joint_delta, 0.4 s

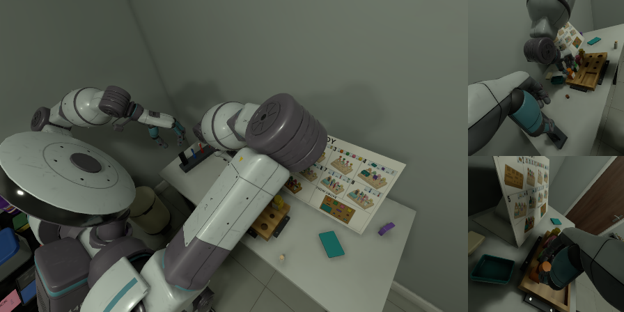R joints 164 16 -125 117 112 -93 172, 591 -61 905, 0 0 -100, 1 -100 0, 18, tips 22 38 152, 34 76 154, 9 77 154. L joints 152 78 -84 143 99 -73 34, 483 203 1053, 0 0 -100, -81 58 0, 38, tips 22 -29 153, 33 -87 155, 9 -87 155. Torso joints 278. Camera 221 -454 1634, 45 50 -74, 63 -76 -13

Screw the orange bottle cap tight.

R500501500500500499499498t500499500i500500499m500500499 L500500500500500500500499t500500500i500501500m500500500
